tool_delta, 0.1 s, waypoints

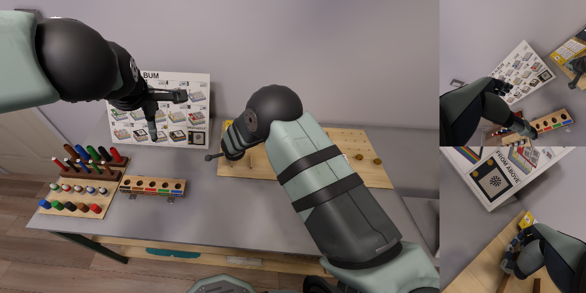R 34 646 483, 0 100 6, 1 -6 100, 6, tips 14 25 90, 16 51 91, 5 37 55, -8 32 50. L -148 306 323, 0 100 0, 21 0 -98, 81, tips 13 10 103, 18 -89 104, 3 -89 105, -11 -90 102. Base. Camera 1457, 0 78 63, 100 0 0

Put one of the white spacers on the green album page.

R488493470501500499498t501500499i500498499m500500501r500500500 L500501500500500500500 B500500500
